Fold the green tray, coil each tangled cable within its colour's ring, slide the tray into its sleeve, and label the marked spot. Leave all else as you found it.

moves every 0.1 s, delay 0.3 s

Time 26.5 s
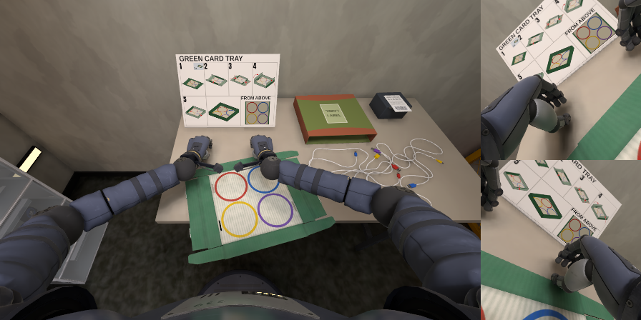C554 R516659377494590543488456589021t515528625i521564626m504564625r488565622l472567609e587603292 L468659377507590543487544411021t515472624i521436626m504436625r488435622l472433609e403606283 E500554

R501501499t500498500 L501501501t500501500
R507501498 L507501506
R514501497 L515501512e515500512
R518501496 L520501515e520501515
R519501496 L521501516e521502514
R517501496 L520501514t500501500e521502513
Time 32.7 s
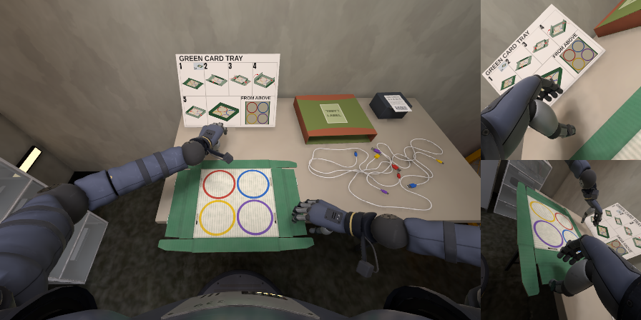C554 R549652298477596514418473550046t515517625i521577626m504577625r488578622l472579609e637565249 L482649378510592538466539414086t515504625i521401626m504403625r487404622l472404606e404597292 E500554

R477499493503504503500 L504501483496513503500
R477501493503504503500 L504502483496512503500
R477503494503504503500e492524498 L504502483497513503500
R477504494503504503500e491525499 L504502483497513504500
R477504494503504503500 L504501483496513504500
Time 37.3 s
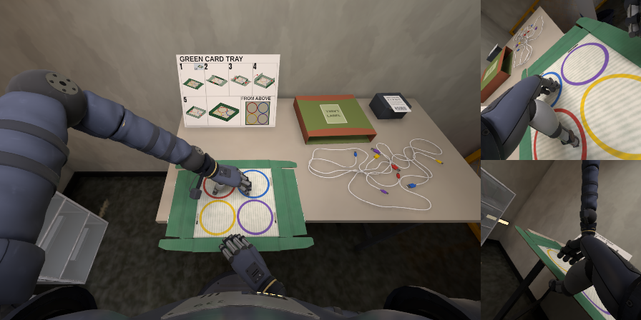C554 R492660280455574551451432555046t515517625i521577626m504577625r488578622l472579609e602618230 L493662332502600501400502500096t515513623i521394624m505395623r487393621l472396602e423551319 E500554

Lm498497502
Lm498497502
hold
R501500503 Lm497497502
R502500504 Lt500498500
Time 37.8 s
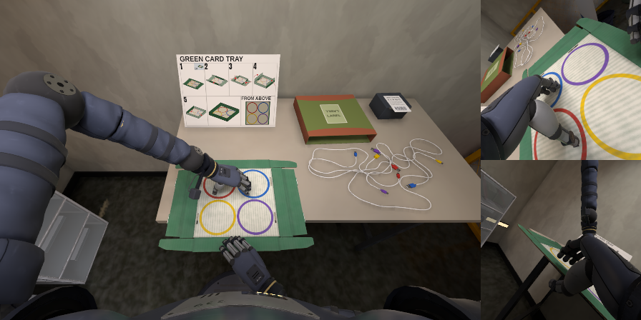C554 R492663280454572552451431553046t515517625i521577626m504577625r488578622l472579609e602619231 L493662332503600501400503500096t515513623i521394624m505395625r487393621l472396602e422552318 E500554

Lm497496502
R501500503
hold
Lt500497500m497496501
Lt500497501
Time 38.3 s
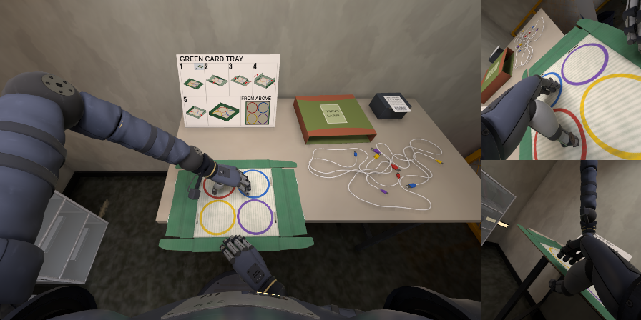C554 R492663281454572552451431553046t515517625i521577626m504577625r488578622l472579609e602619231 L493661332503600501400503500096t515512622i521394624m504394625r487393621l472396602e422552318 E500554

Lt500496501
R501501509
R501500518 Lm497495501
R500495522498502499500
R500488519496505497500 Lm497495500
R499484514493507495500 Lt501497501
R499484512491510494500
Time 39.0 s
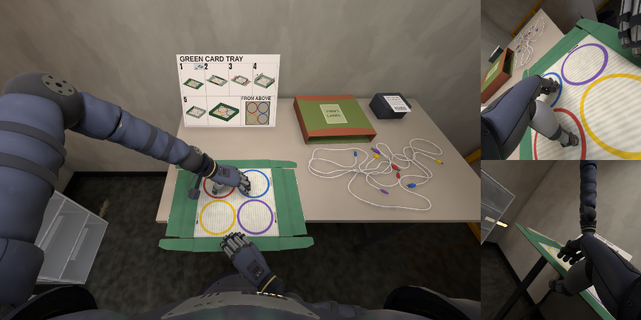C554 R492663284454572552451431553046t515517625i521577626m504577625r488578622l472579609e602619233 L492661332503600501400503500096t515511622i521394624m504394626r487393621l472396602e422552318 E500554

R499486512490510493500
R498489512488509492500t498509499
R498490513487509491500t498513499 Lt502498500m499498501
R498491514487509492500t498516499 Lm500499501
R499491516487509493500t498518499 Lt503499500m501500501
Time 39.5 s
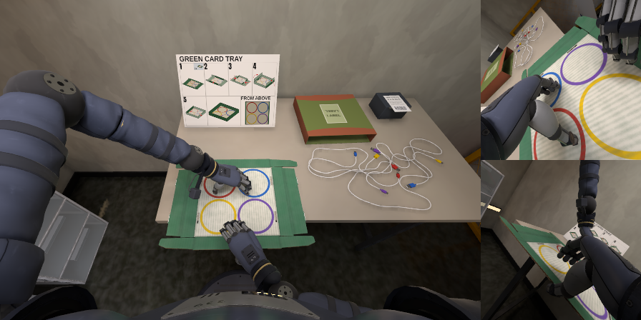C554 R492657291469584546454445570056t516506625i521577626m504577625r488578622l472579609e595622231 L493661332502600501400502500096t514510623i521394624m502391625r487393621l472396602e423551318 E500554

R500492517487509493500t498518498 Lm501501501
R500494518487510493500t498519498 Lt504499501m502502502
R499496520486510494500t499518498 Lt505499501m502503502
R500499523486510494500t499517498 Lm502504502
R501502526487509495500t499518498e472507524 Lm503505502
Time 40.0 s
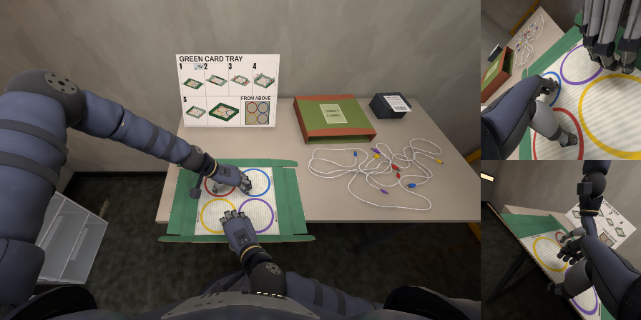C554 R493655295486595529460467586052t515511625i521577626m504577625r488578622l472579609e586627235 L492661332502600502400502500096t513509622i521394624m502390625r487393621l472396602e423551318 E500554

R501506526489507496500t499518497e478504524 Lt505498500m504506502
R501510523491504496500t499519497
R501510517494502497500 Lm505507502
R501507510498501499500 Lm505508502
Lt503498501m505509502
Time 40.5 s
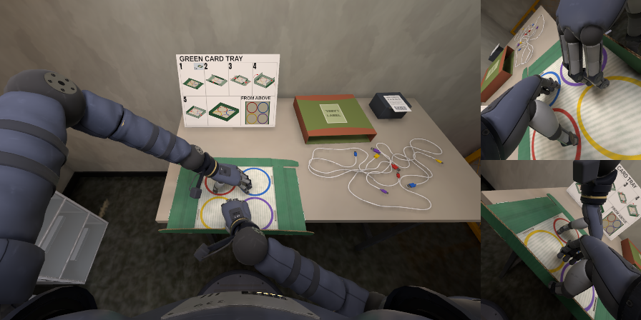C554 R493655304498600505473495596047t514515624i521577626m504577625r488578622l472579609e570631246 L493661333502600502400502499096t516510623i521394624m501390625r487393621l472396602e423551319 E500554

Rt502514499 Lt502498501m506510502
Rt502513499 Lm506510503
R501502505 Lm506511503
Rt502511499 Lt501497501m506511503
Lm506512503
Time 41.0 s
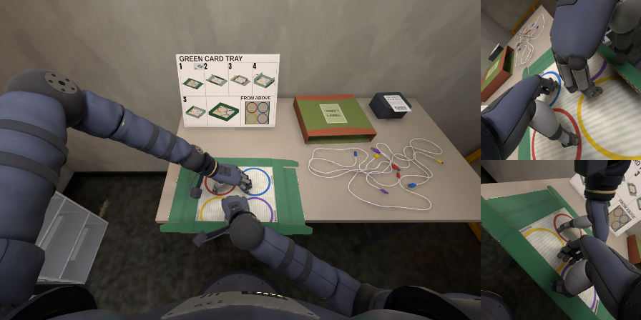C554 R493657306499600501473499596043t513519624i521577626m504577625r488578622l472579609e569631247 L493661333502600502400502499096t517511622i521394624m502390624r487393621l472396602e423551319 E500554

Rt503510499
R501503506502501500500 Lt500497500m506513503
R501504510503503500500 Lm505513503
R502505513504504501500t502510499
Rt502511498 Lm503512503
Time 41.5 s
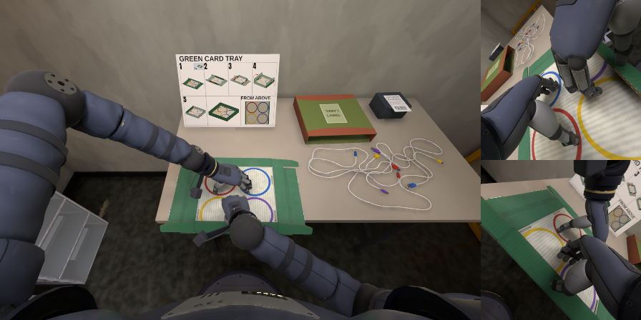C554 R493657306499600501473499596044t514519624i521577626m504577625r488578622l472579609e569631247 L493661333502600502400502499096t516511623i521394624m505392625r487393621l472396602e422551318 E500554

Lt501498501m502511503
Rt502515498 Lt501499501
Rt502516498
Rt502517498 Lm501508502
Rt502518498 Lm500508502
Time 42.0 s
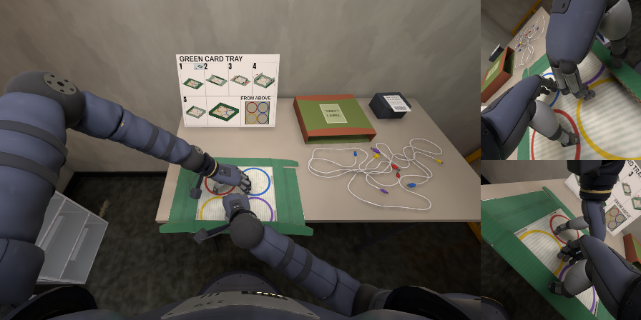C554 R493657309498600504476496597050t515513624i521577626m504577625r488578622l472579609e569631248 L493661333502600502400502499096t516509623i521394624m507396625r487393621l472396602e422551319 E500554

Lm500507502
Rt501519497 Lm499507502
R501505507 Lt501499500m499506502
Rt501520497
Lm499505502
Rt502521497
hold
Rt502522497 Lm499504502
hold
Rt502523497 Lt502499500
Rt502523496 Lm499503502
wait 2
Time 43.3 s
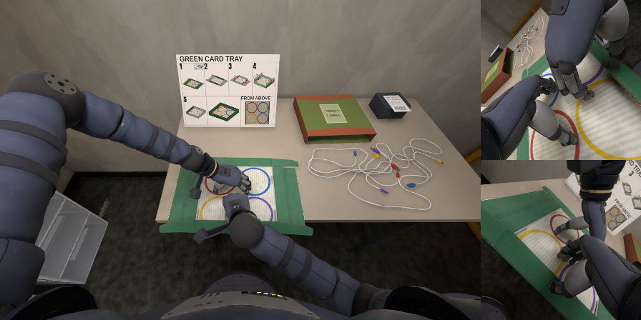C554 R493657309498600503476496597048t515515624i521577626m504577625r488578622l472579609e569631248 L493661332502600502400502500096t515509623i521394624m504395625r487393621l472396602e422551319 E500554

Rt501521496 Lt503499501m500502503
Rt501521496
Lm501502502
Lt502500500
R502505507
L498512498m502502502
hold
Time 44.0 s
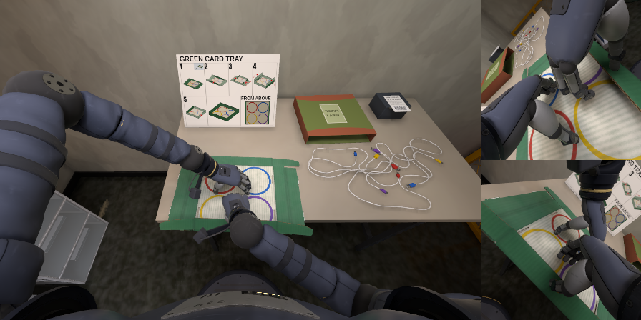C554 R493657309498600503476496597045t515518624i521577626m504577625r488578622l472579609e569631248 L493661332503600502400503500096t516508623i521394624m503394626r487393621l472396602e422551319 E500554

Rt501519497 Lt501500500
Rt501518497 Lt501500500m502502501
hold
R502502506t500518497
R502494502t500517497
R501486498503501500500 Lt500499500
R501482495503500500500t500511498 Lm502502501
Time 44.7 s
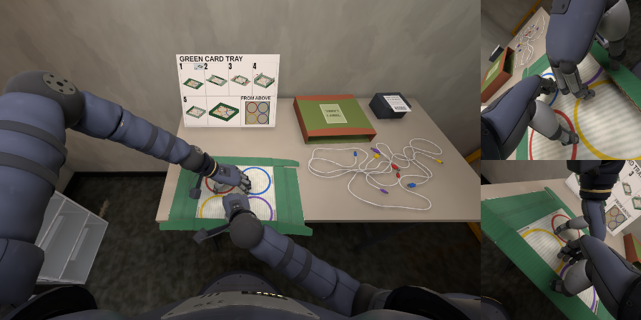C554 R493657309498600503476496597045t515518624i521577626m504577625r488578622l472579609e569631248 L493661333502600502400502500096t516509623i521394624m503394625r487393621l472396602e422551319 E500554

R501484494t500505499
R501492497t499497501 Lm502502502
Rt499487502 Lt499499500
Rt499485502
R501501502t500489501
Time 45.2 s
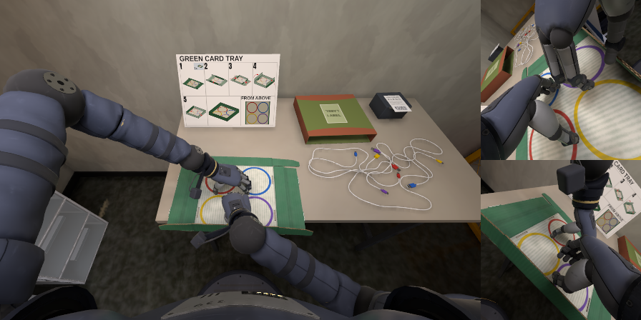C554 R493649306498600506476493597030t516532622i521577626m504577625r488578622l472579609e568631246 L493661332502600502400502499096t517509623i521394624m504394625r487393621l472396602e423551318 E500554

Lt498499500
hold
hold
hold
Lt498498501
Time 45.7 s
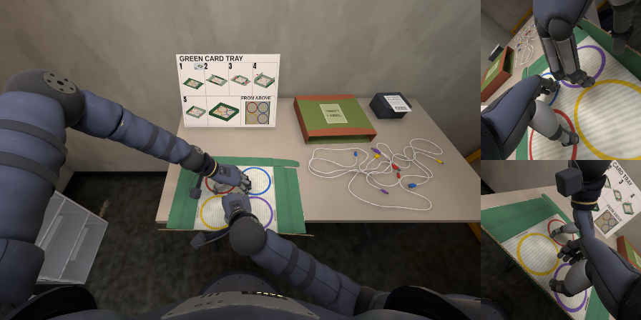C554 R493649306498600506477493597045t515517624i521577626m504577625r488578622l472579609e568631246 L493661332502600502400502499096t517509623i521394624m504393625r487393621l472396602e423551318 E500554

hold
Lt497498500
Lt497499500
hold
hold
hold
hold
Lt497499500
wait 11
Lt496499500
hold
Lm502501502
hold
Lt497499500
hold
hold
hold
hold
hold
hold
hold
Lt498499500
hold
hold
hold
hold
hold
hold
hold
hold
hold
Lt498499500
hold
hold
hold
Lm503502501
hold
hold
hold
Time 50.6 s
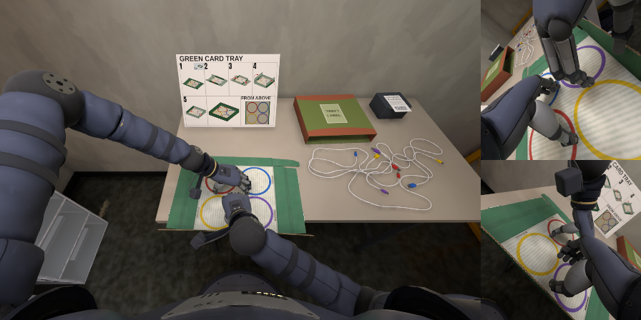C554 R493649306498600506477493597046t515517624i521577626m504577625r488578622l472579609e569631246 L493661332502600502400502499096t515509623i521394624m504393625r487393621l472396602e422551318 E500554

Lt498498501m502502502
hold
hold
Lt498499500
hold
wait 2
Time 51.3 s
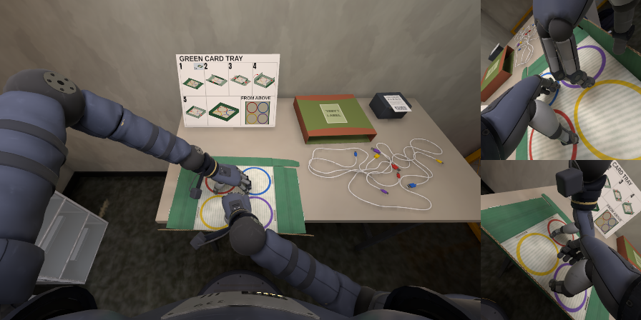C554 R493649306498600506477493597046t515517624i521577626m504577625r488578622l472579609e568631246 L493661332502600502400502499096t515509623i521394624m504394625r487393621l472396602e423551318 E500554

hold
hold
hold
Lt499499500
Lm502502503
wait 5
Lm501502501
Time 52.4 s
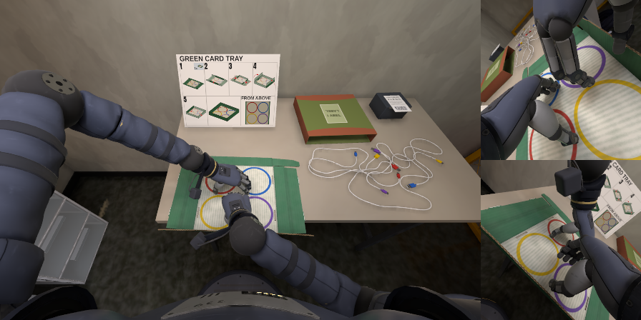C554 R493649306498600506477493597046t515517624i521577626m504577625r488578622l472579609e569631246 L493661332502600502400503499096t516509623i521394624m504393626r487393621l472396602e422551318 E500554

hold
hold
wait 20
R508495506499496499500t500493500i500507500m500507500r500507500l500507500 L498501499t499485503i500512502m501508501r500508500l500505503
R517493512497492499500t500484500i500515500m500515500r500516500l501512499 L497490503500499504500t499482502i500517501m500512500r500513500l500509505
R528503518496487499500t500477500i500522500m500522500r500520499l500517496 L497485518506495504500t500485501r500512500l500509504
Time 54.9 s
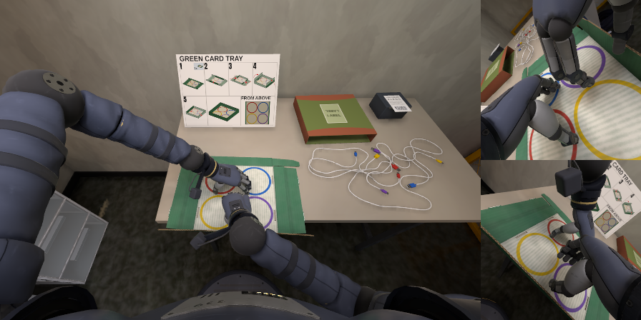C554 R493649306498600506477493597046t515517624i521577626m504577625r488578622l472579609e568631246 L493661332502600502400502499096t515509623i521394624m504394625r487393621l472396602e422551318 E500554

R532518518495485498500t500478498i500519499m500522499r500519500l500516494 L497484532512491504500t500492500i500511500m500511500r500512500l500509504
R523526512496490499500t500486498i500512498m500514499r500512500l500512495 L495487539515489504500t500494499i500512500m500512500r500513500l500508503
R508528504498496500500i500506499r500508500l500507496e516494498 L494489541516488504500t500493500i500506500m500512500r500512500l500510502
R500519500500499500500m500502500 L493490541516488503500t500499500i500505500m500511500r500505500l501509501
L494491539516489502500t500498500i500503500m500505500r500505500l500504500e504499501
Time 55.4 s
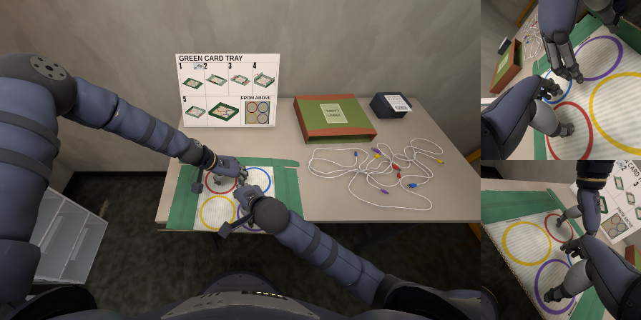C554 R505654312500600500458501591096t515490623i521603625m504605625r487603622l472602604e583627251 L490655343495599515401497488060t515489625i521417625m504411626r488413621l472409609e423543318 E500554

L495493531513491502500t500498500m500504500l500503499e504500501
L498494522509493502500l500503500e502504501
L499497512t502481497i500511499m500507499l500502500
L499500504502499500500t500499500i500501500m500501500
Li500498500
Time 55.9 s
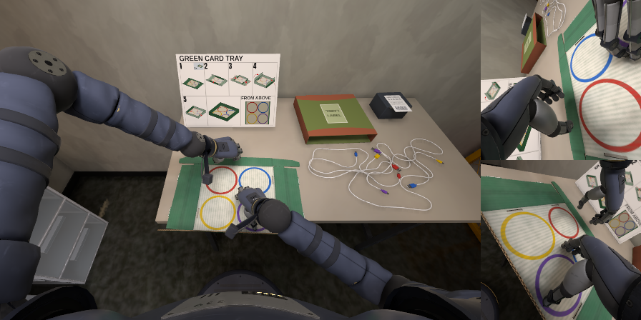C554 R505659312500600500457501590096t515488623i521606624m504607625r487606622l473602604e584626250 L488650362486592537405498469047t515485625i521422625m504422626r488422621l472419609e424543318 E500554

L500500499
hold
hold
R500500499
R499500498
